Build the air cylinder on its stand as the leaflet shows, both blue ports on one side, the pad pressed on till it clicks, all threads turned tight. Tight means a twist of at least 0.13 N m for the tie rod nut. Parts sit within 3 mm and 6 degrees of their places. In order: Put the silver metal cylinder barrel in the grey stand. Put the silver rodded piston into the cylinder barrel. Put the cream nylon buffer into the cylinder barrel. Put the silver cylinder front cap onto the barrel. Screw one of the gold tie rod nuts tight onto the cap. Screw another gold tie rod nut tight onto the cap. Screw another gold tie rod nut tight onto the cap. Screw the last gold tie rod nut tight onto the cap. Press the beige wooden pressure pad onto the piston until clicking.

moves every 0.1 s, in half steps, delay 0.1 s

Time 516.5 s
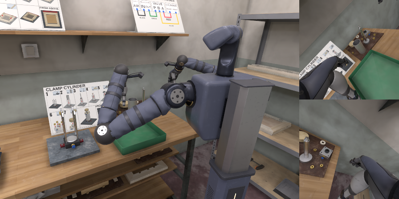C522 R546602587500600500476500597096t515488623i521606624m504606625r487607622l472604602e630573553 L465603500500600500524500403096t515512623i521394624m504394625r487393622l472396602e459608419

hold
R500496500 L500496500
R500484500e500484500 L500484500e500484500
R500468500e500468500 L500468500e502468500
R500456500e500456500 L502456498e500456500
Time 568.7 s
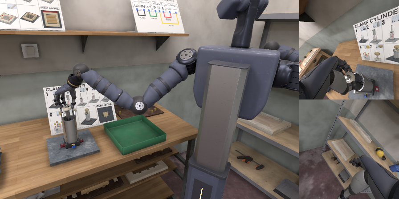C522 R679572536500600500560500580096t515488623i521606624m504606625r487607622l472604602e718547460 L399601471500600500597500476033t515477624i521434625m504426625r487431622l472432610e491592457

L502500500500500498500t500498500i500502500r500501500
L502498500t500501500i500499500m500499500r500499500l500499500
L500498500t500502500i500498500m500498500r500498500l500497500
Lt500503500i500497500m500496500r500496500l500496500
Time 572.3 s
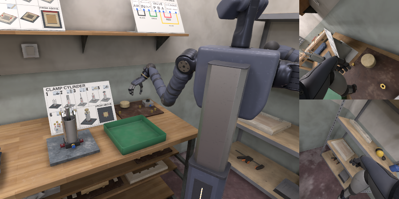C522 R679572536500600500560500580096t515488623i521606624m504606625r487607622l472604602e718547460 L480623589500600500596500528050t515485624i521421626m504421625r487420622l473418609e536609530

L558532583502490500500e557454561
L556532579502490500500
L549530570500490500500
L541528560500492500500
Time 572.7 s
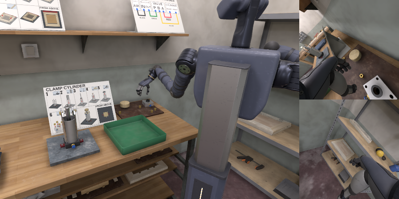C522 R679572536500600500560500580096t515488623i521606624m504606625r487607622l472604602e718547460 L493630607500600500594500535050t515485624i521421626m504421625r487420622l473418609e550600544

L532526546
L524524535502498500500
L515520521
L508516510500498498500
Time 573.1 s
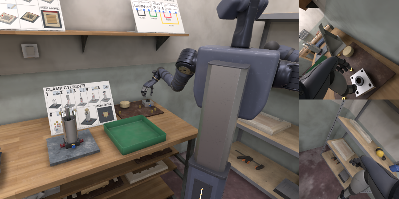C522 R679572536500600500560500580096t515488623i521606624m504606625r487607622l472604602e718547460 L500636618499600499592501539050t515485624i521421626m504421625r487420622l473418609e550591551

L504508504
hold
hold
hold
hold
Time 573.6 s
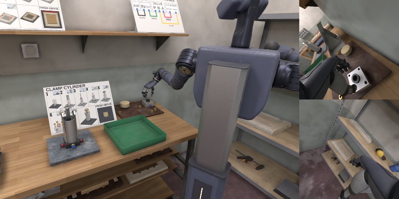C522 R679572536500600500560500580096t515488623i521606624m504606625r487607622l472604602e718547460 L501638620500600499592500540050t515485624i521421626m504421625r487420622l473418609e550589553

L500516498t500508500i500492500m500492500r500492500l500492500
L500532498t500517500i500483500m500484500r500484500l500488499
L498544500t500522500i500479500m500479500r501482499l500485496
L498552500r500486499l500489496
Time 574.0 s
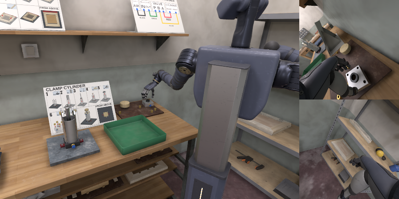C522 R679572536500600500560500580096t515488623i521606624m504606625r487607622l472604602e718547460 L501643620500600499592500540074t515497625i521408626m504409626r487408622l472408608e549590552

L500548500i500494499r500492500l500492496
L502538500
L500524500
L500514500l499498499
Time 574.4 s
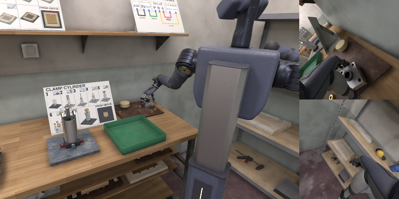C522 R679572536500600500560500580096t515488623i521606624m504606625r487607622l472604602e718547460 L501652620500600499592500540094t515509624i521401626m504398625r487397622l473400605e546589553

L500508500i500496499
Li500495498
hold
Li500498499
Lt500494500i500500499m500504500r500503500l500504502
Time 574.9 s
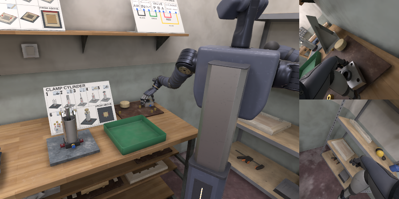C522 R679572536500600500560500580096t515488623i521606624m504606625r487607622l472604602e718547460 L501654620500600499592500540095t515509624i521400626m504398625r487397622l472400605e545588553

Li500500499m500505500r500504500
Lt500494500i500495498m500505500r500504500l500504502
Lt500494500m500505500r500504500l500504502
Lt500494500m500505500r500504500l500504502
Lt500494500m500505500r500504500l500504502
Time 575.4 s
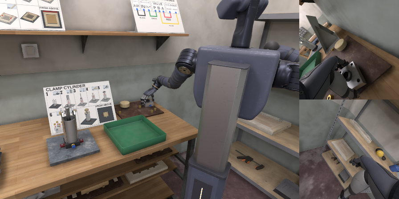C522 R679572536500600500560500580096t515488623i521606624m504606625r487607622l472604602e718547460 L501654620500600499592500540083t515501624i521401626m504404625r487402622l472405607e545588553

Lt500494500m500505500r500504500l500505501
Lt500494500m500505500r500504500l500505501
Lt500492501i500499500m500502500r500501500l500497499
Lt501477499i500508502m500505500l501495499
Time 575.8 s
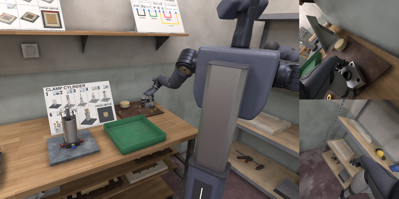C522 R679572536500600500560500580096t515488623i521606624m504606625r487607622l472604602e718547460 L501654620500600499592500540076t515496624i521401626m504409625r487407622l472411609e545588553

Lt502462494i500516502m500510499
Lt502460492i500518503m500514499r500506500
Lt502460491i500518502m500516498l500502501
Lm500518498r500508500l499503501
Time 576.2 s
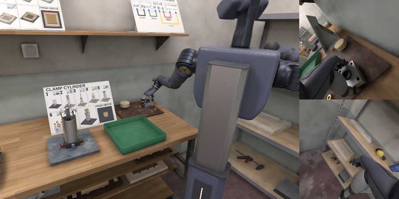C522 R679572536500600500560500580096t515488623i521606624m504606625r487607622l472604602e718547460 L501654620500600499592500540071t516491625i521404627m504407625r487406622l473407608e545588553

Li500519502
Li500516502l500499500
hold
hold
L500482500
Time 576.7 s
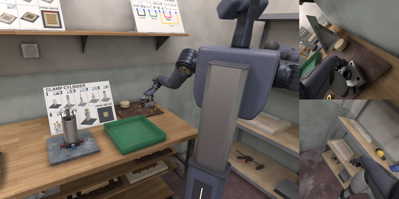C522 R679572536500600500560500580096t515488623i521606624m504606625r487607622l472604602e718547460 L501654620500600500592500540070t516491625i521405627m504408625r487408622l472408608e545588553

L496460498500502502500
L485434487502506502500t500460491m501516498r501507500
L475414475500512500500
L464408462500514500500
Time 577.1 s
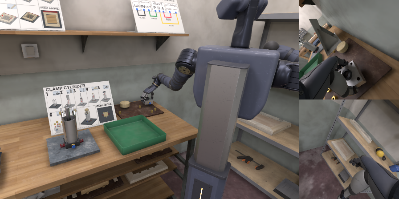C522 R679572536500600500560500580096t515488623i521606624m504606625r487607622l472604602e718547460 L500647619500600500593500538070t516492625i521405627m504408625r487408622l472407608e548592550

L452410456500514500500
L444416451500516500500
L442420449500516502500
L442424447500516502500t499460490
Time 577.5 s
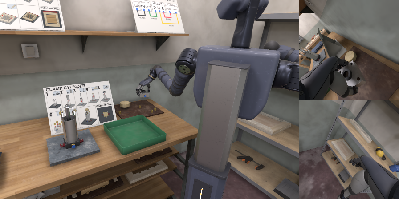C522 R679572536500600500560500580096t515488623i521606624m504606625r487607622l472604602e718547460 L490628610500600500596500527070t516492625i521405627m504408625r487408621l472407608e547599544

L441424445500516500500
L441424443500516500500e480498499
L441426443500514500500e488490507
L441426445498514502500e487484513
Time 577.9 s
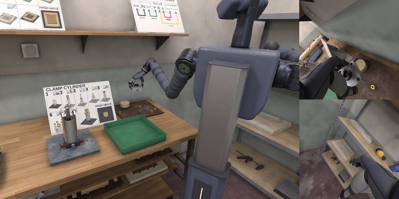C522 R679572536500600500560500580096t515488623i521606624m504606625r487607622l472604602e718547460 L477612598500600500599500514070t515492625i521405627m504408625r487408621l472407608e542601542

L441426445498516502500e481480517
L441430445500516500500e471478515
L441434445500516500500e473472521
L446442447500514500500e473472519
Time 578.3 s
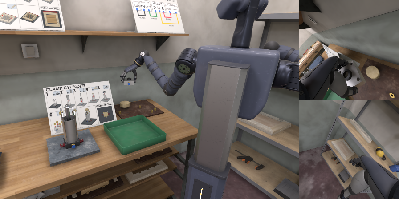C522 R679572536500600500560500580096t515488623i521606624m504606625r487607622l472604602e718547460 L464597586500600500600500503070t515492624i521405627m504408625r487408621l472407608e537597545

L454452454500510500500
L462464464498508502500
L469478470498506502500
L481492479
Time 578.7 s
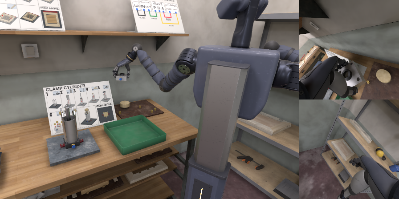C522 R679572536500600500560500580096t515488623i521606624m504606625r487607622l472604602e718547460 L453587576500600500600500494070t515492624i521405627m504408625r487408621l472407608e530592547

L490502490
L498504496
L500500498
Li499514502
